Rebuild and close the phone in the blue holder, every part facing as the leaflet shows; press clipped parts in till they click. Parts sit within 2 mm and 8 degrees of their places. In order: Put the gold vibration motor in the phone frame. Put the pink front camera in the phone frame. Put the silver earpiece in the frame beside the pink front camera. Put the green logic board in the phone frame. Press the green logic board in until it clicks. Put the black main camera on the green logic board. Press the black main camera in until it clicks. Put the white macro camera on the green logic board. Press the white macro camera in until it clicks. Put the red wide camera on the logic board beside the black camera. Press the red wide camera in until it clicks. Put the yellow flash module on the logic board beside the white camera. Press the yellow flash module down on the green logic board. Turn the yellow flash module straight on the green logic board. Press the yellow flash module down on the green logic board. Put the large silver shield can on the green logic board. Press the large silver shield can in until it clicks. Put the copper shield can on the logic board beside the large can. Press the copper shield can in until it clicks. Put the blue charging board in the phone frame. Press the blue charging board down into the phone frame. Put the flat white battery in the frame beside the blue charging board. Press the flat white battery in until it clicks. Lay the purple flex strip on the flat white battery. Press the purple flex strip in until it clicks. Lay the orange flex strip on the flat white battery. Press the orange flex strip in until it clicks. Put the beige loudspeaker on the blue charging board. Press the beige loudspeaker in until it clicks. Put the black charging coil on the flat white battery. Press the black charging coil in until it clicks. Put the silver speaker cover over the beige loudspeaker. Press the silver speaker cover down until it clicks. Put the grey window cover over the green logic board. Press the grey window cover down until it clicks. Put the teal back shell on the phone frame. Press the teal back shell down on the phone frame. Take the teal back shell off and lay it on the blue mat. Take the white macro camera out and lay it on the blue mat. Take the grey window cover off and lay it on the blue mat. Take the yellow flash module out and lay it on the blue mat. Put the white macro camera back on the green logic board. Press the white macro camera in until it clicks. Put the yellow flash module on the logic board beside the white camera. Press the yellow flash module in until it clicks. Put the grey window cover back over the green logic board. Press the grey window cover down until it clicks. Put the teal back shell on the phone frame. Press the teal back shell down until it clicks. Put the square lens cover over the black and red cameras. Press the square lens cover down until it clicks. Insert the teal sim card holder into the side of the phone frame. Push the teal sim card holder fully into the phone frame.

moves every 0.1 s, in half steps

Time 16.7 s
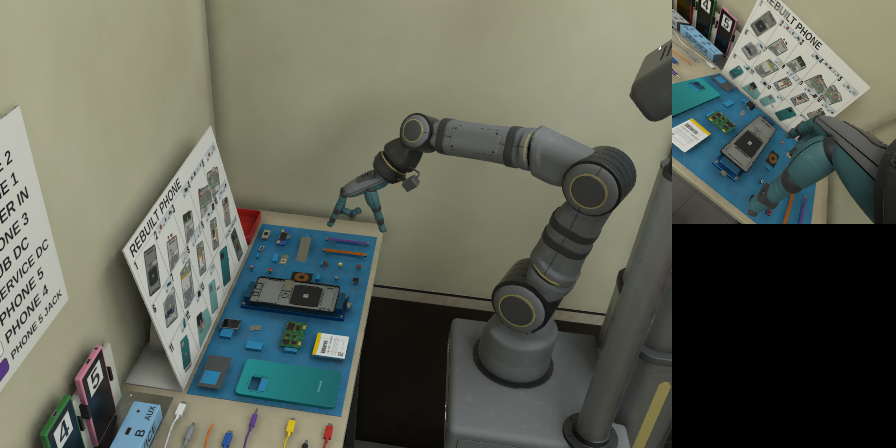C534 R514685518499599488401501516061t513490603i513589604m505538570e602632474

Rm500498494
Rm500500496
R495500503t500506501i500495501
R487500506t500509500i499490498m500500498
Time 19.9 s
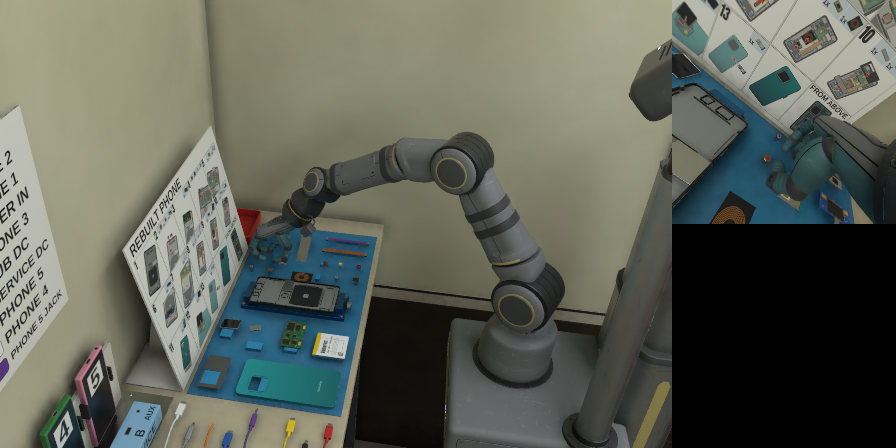C534 R470725540498599488403501522008t515525590i515554592m505536563e556644505

hold
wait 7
R501500498
hold
hold
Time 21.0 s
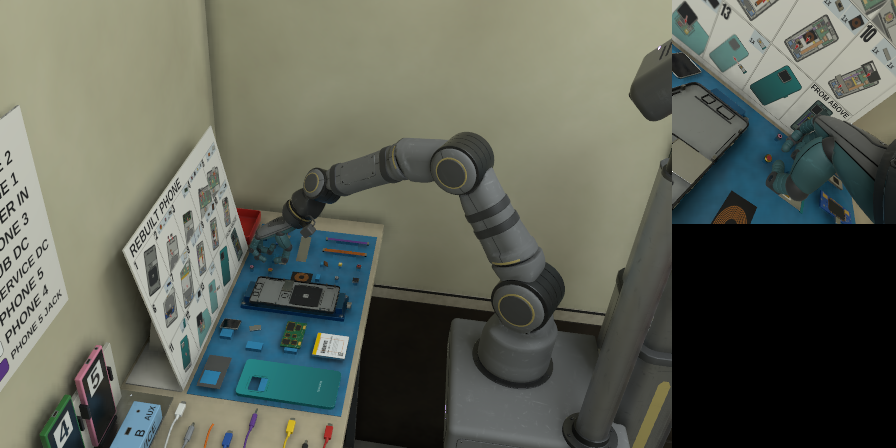C534 R470726540499599488403501522008t515525590i515554592m505536563e556644505

hold
hold
R498504493
R498508487
R499514485
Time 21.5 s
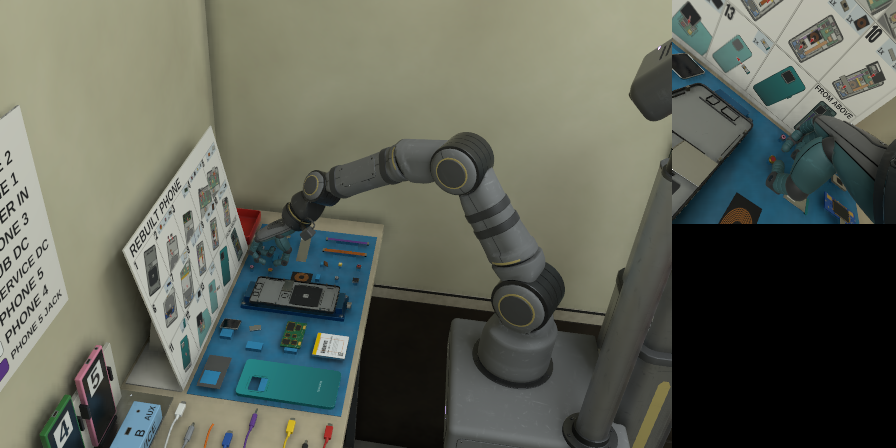C534 R470727538499599488403501522008t515525590i515554592m505536563e556643505

R498514493
R499512497
R500508500
R500504500
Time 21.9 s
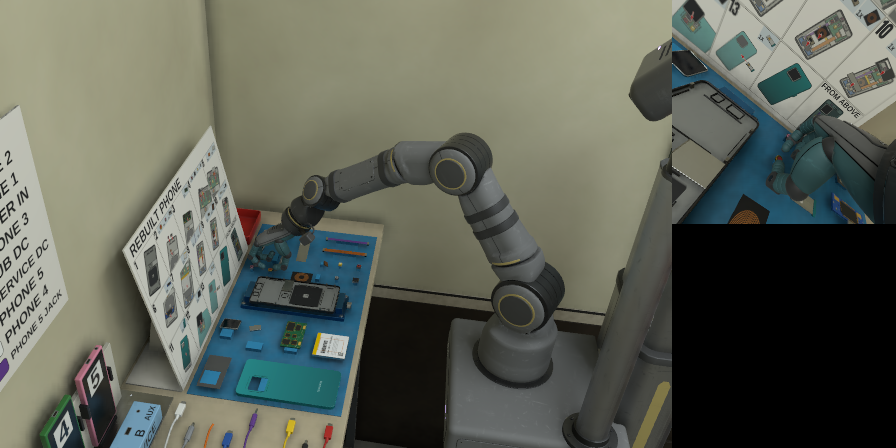C534 R470729538499599488403501522008t515525590i515554592m505536563e556644505

hold
hold
Rt500504501i500495500
hold
Ri501495500
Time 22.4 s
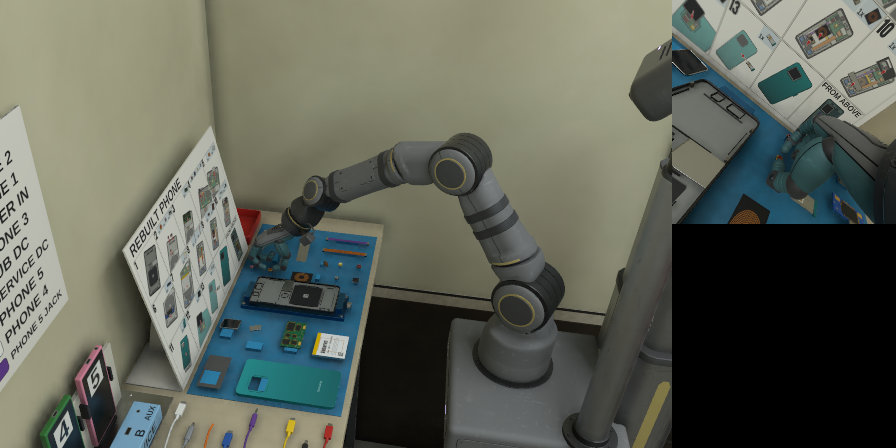C534 R470729538499599488403501522004t515528591i515551592m505536563e556644506

Rt500503500i501494500
Ri501495500
Rt499502499i500495499
Rt500500498i500498498m500500499
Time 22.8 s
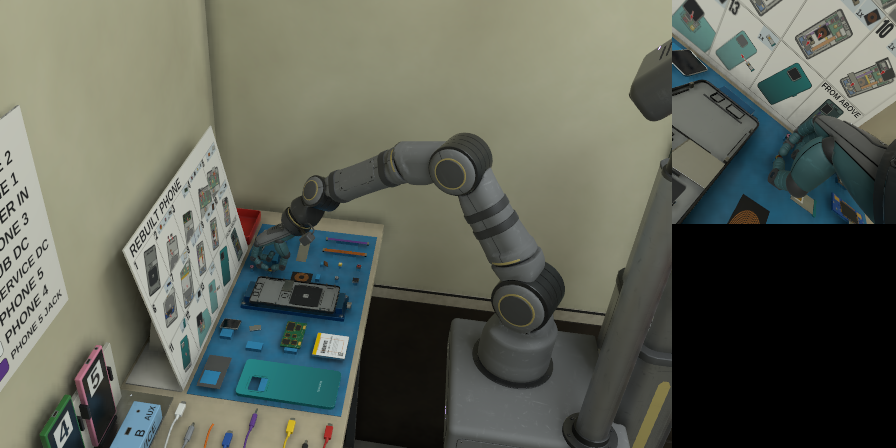C534 R470729538498599488403501522000t515529591i516547593m505536563e556644505

Rt500503497i500496497m500500497
hold
R500494500t501504499i501497499m500500497
R501486496t501503499m500500497
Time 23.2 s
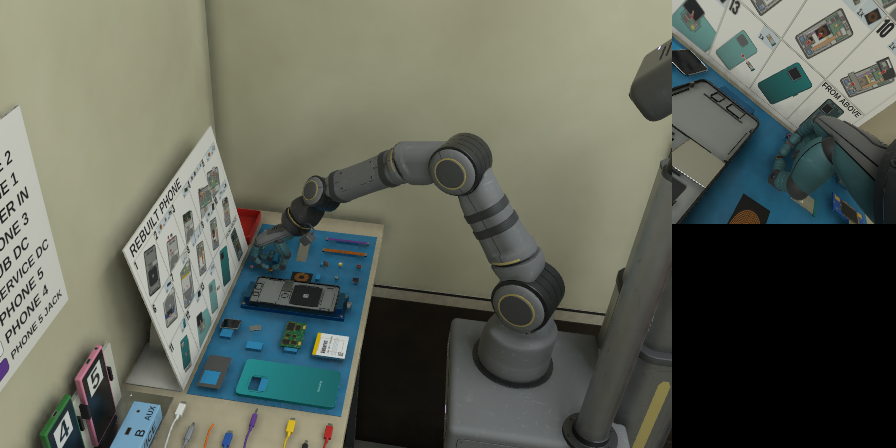C534 R470729538499599488403501522000t514528590i516546592m505536560e556644505

R503474490
R511468472
R519464447
R527470425
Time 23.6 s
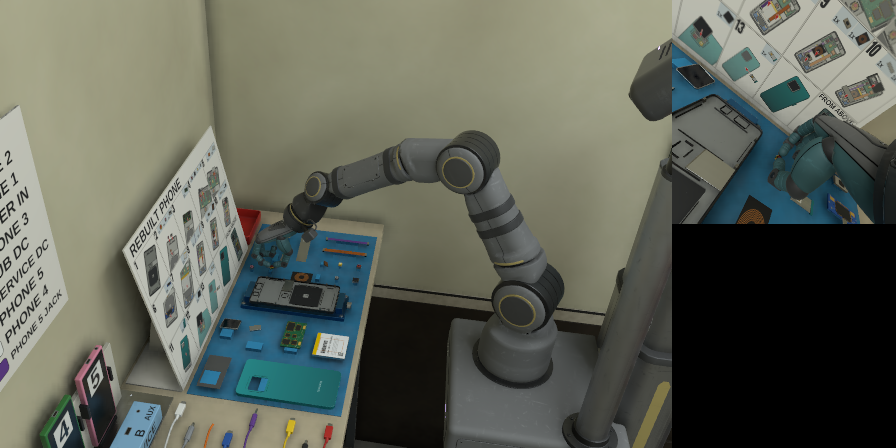C534 R472724533498599488403501522000t515528590i516546592m505537558e559641502

R532480409
R533492412
R530502421
R521508442
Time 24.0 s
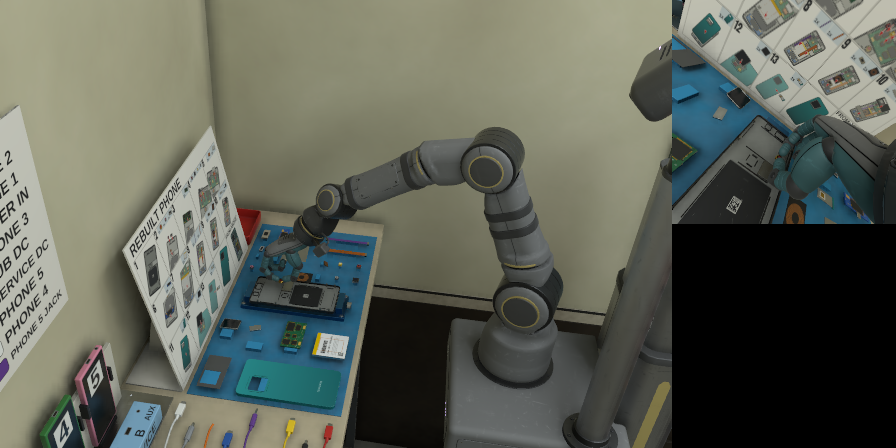C534 R478721518498599488403501523000t515528590i516546592m505536557e566635494

R512512464m500500499
R506510481
R503508490
hold
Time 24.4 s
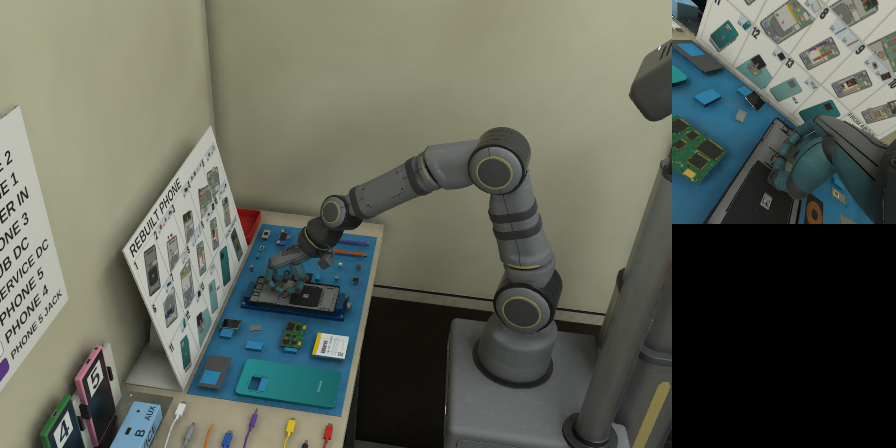C534 R479723512498599488403501522000t515528590i516546592m505536557e568634492

hold
R500500500
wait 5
R499504504
R499506504
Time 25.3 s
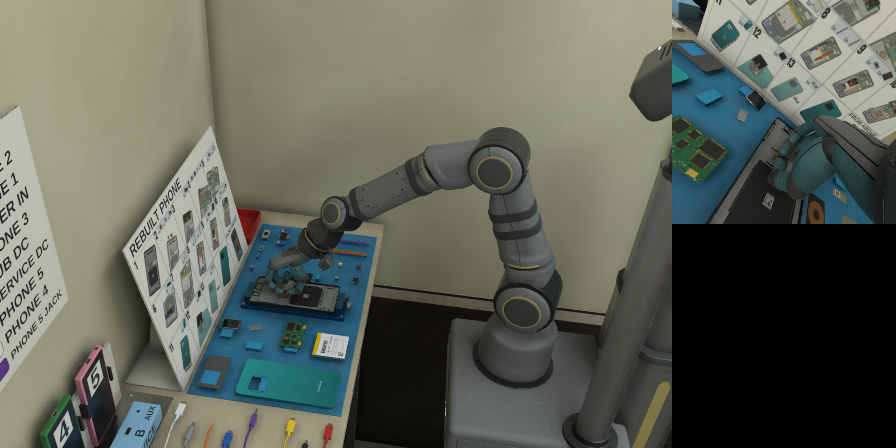C534 R479724512498599488403501522000t515528590i516546592m505536557e568634492

R499508504
R499506502t501502499i500498499
Rt500501500i500499500
Rt500499500i500501500
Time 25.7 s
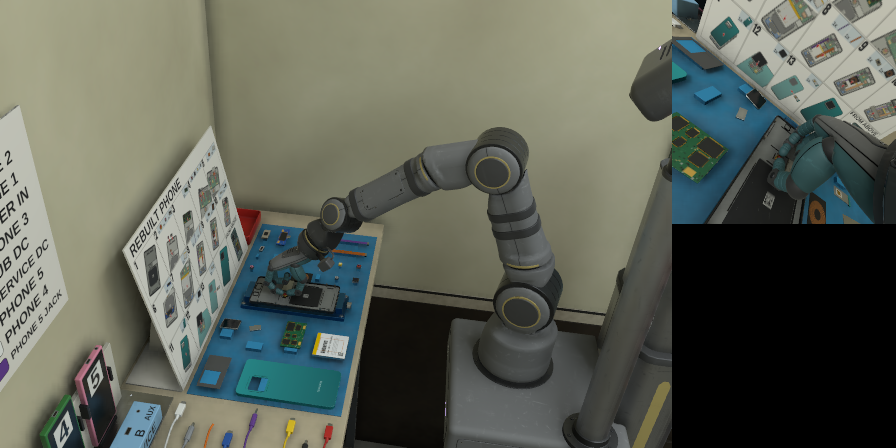C534 R479725513498599488403501522000t515528591i516546592m505536557e567635493

Ri500502500
Rt500497500i500503500
Rt500496500i500503500
Rt500496500i500504500
hold
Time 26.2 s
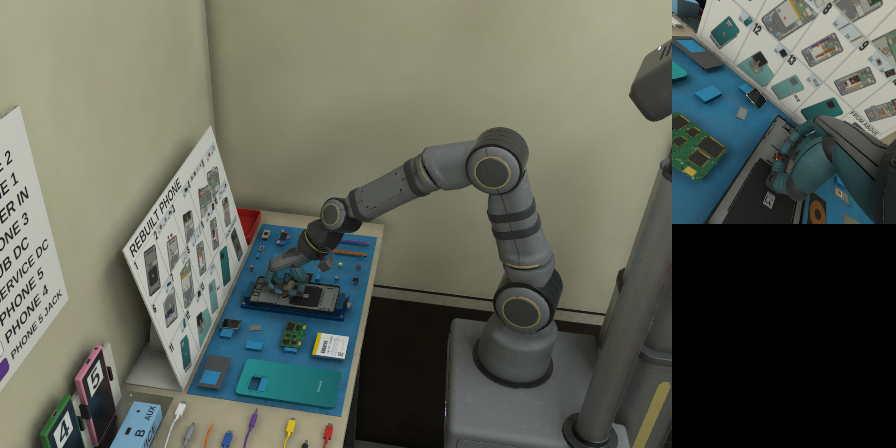C534 R479725513498599488403501522006t515525590i516549592m505536557e567635493

Rt500501500i499504500m500500501
R498496499m500500502
R499492502
R499486504m500500502
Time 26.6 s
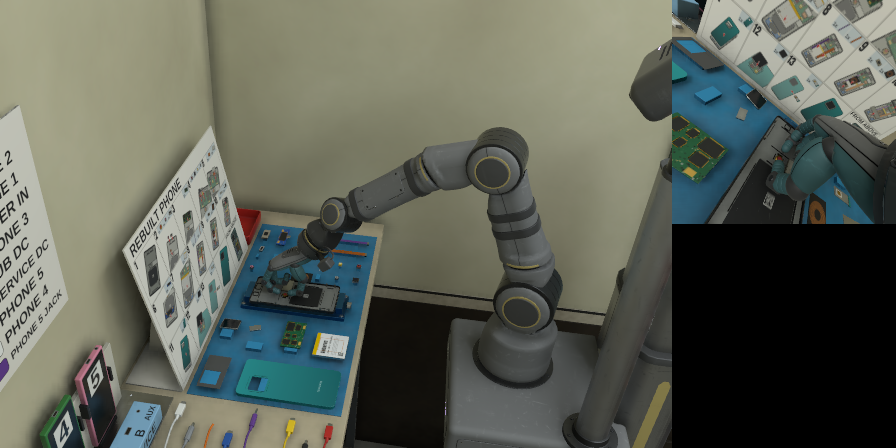C534 R479724513499599488403501522007t515526590i515553592m505536558e567635492

R502482507m500500503
R501482509i500499500m500500503
R503486511
R501492511m500500502
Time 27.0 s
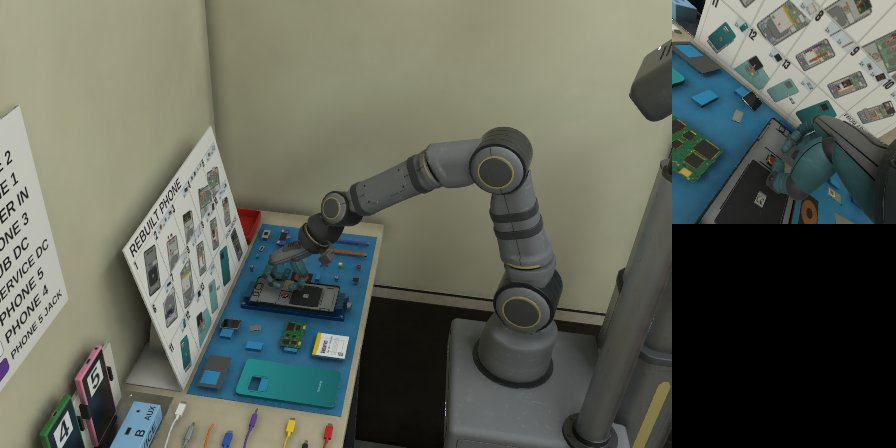C534 R480721514498599488403501522006t515526590i515552592m505536561e568634492

hold
hold
hold
R499500504500508500500
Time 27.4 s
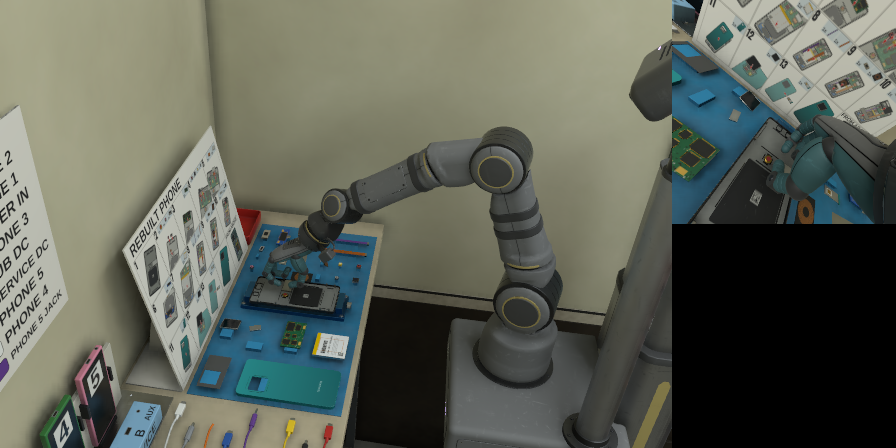C534 R480721515498599488403501522006t515526590i515552592m505536562e569634492

R495500509500516500500t500502499i500497499m500500499
R491500514500528500500t500501500i499500500m500501500
R487500519498536499500t500502499i500498499m500500499
R485500520498542499500t500500501i500501500m500500501
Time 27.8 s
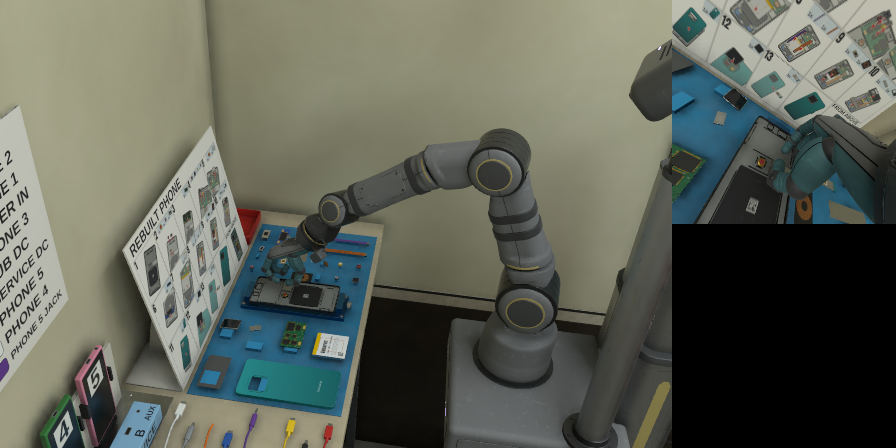C534 R478721517496599487408502539004t515527590i515551591m505537562e567634490

R484500522500544500500
R484500524500544500500
R484502524499544502500
R484500524499544502500
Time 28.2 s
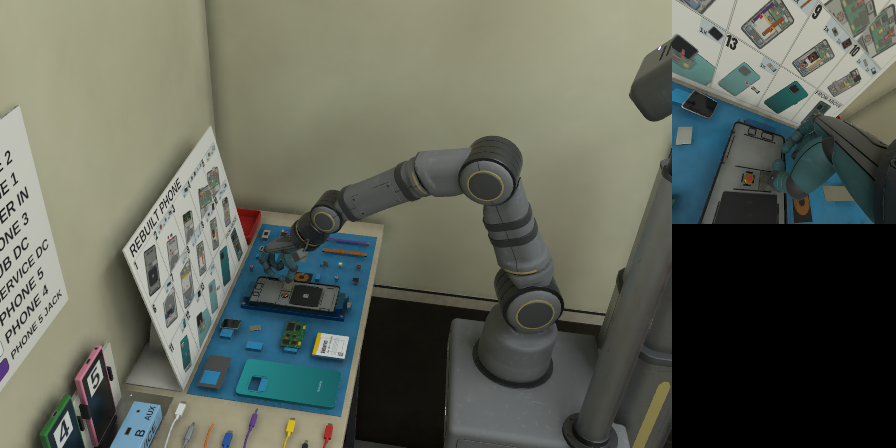C534 R475721521493599488422502562005t515527591i515552591m505536563e563635486

R486502523499546502500
R486500523499546502500
R484500524499546502500
R484500524502544501500
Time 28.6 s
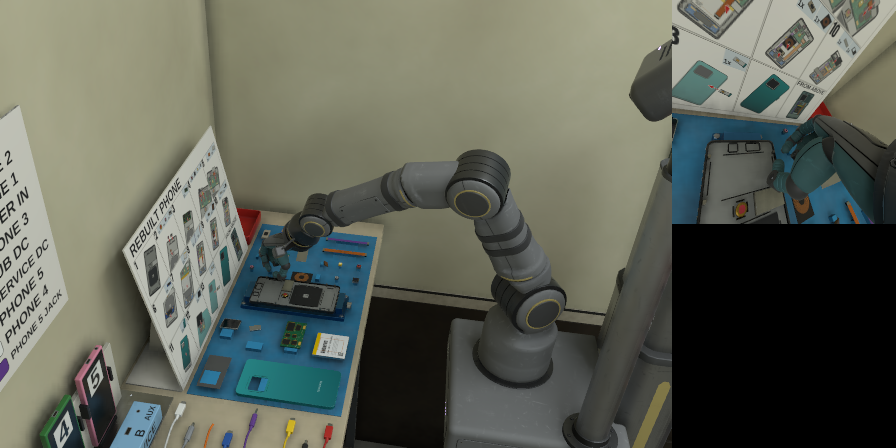C534 R472721525489599490442502582005t515527591i515552591m505536563e558638479

R484502524502544501500
R484502522501544503500
R484502522499544502500
R484502522499544502500
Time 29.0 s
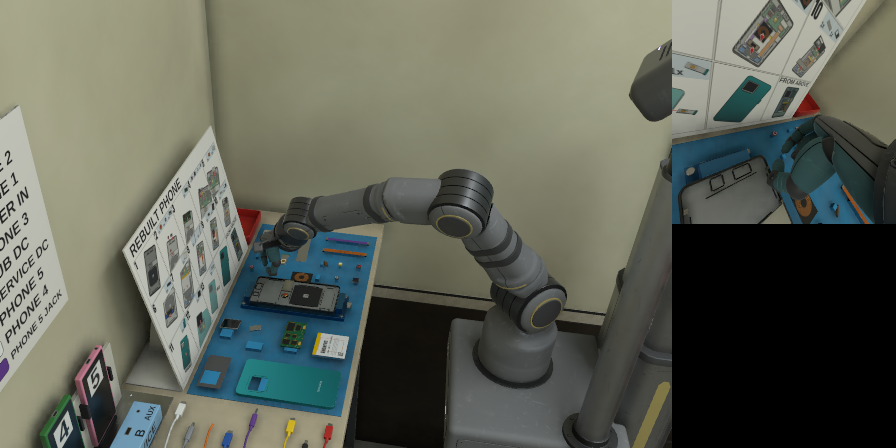C534 R470722529486599493466502594005t515527591i515552591m505536563e551643474

R484504522499544502500
R484504522501544503500
R484506522502544501500
R484506522500544500500
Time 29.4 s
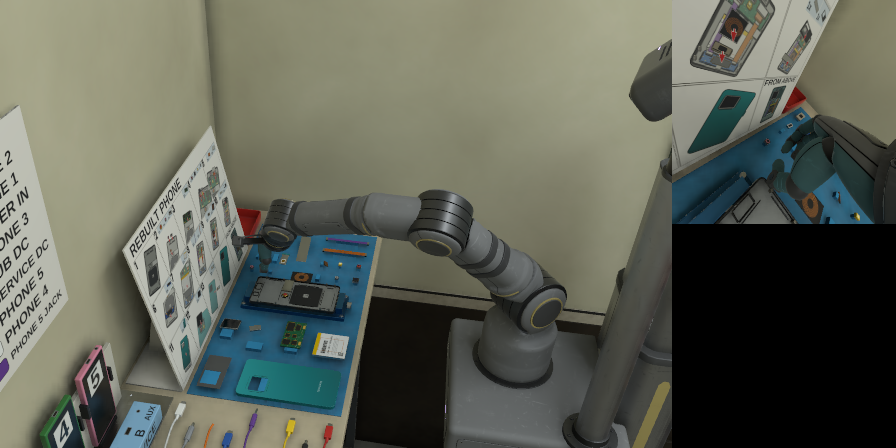C534 R467723533484599498494501600005t515527591i515552591m505536563e543650470

R484506522499544502500
R487508521499540502500
R488508517501534503500
R492510512500524500500
